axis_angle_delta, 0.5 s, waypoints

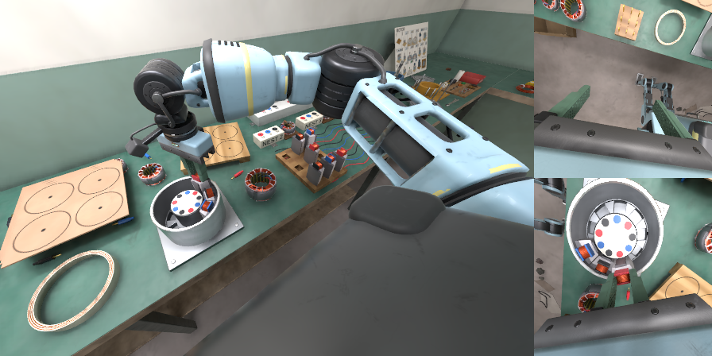R 545 -87 135, 0 2 -100, 88 47 1, 24. L 279 432 434, 0 0 -100, 0 -100 0, 110. Base. Head -36 48. Camera 193 -46 462, 54 -39 -74, -59 -81 0

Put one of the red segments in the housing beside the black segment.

right position: 0.0 0.0 -2.7; gripper: 0.0
left position: 0.0 0.0 0.0
base: 0.0 0.0 0.0
